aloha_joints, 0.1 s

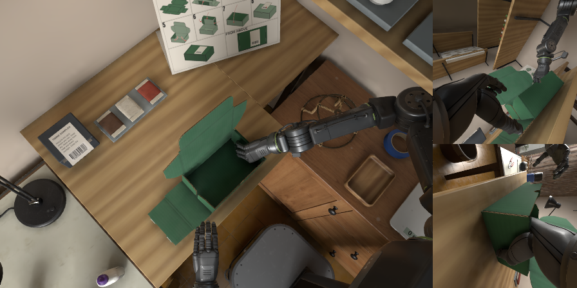R joints 70 54 -98 109 45 -24 -26, 536 -134 20, 66 -6 -75, 3 100 -6, 4, tips 13 29 104, 17 46 105, 4 45 106, -10 44 101, -22 44 91. L joints 15 72 -56 126 73 21 -22, 424 135 93, 56 -58 -59, -40 43 -81, 70, tips 13 3 105, 18 -77 105, 3 -82 105, -10 -82 102, -23 -78 91. Torso joints 799. Base. Camera 442 169 943, 17 -26 -95, -72 -69 6
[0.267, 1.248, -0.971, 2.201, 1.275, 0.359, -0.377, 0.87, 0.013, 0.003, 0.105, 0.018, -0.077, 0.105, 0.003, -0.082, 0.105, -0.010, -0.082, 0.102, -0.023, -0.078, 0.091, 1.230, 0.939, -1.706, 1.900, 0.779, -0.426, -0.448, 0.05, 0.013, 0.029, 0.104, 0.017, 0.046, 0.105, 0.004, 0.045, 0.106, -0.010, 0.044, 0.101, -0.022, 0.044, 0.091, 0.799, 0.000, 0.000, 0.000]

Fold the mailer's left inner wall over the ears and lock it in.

[0.299, 1.279, -1.033, 2.135, 1.113, 0.439, -0.199, 0.66, 0.013, -0.008, 0.105, 0.018, -0.073, 0.105, 0.003, -0.070, 0.105, -0.010, -0.071, 0.102, -0.023, -0.074, 0.092, 1.216, 0.940, -1.702, 1.892, 0.757, -0.414, -0.446, 0.00, 0.014, 0.055, 0.091, 0.016, 0.031, 0.098, 0.004, 0.036, 0.101, -0.010, 0.042, 0.100, -0.023, 0.043, 0.091, 0.798, 0.000, 0.000, 0.000]
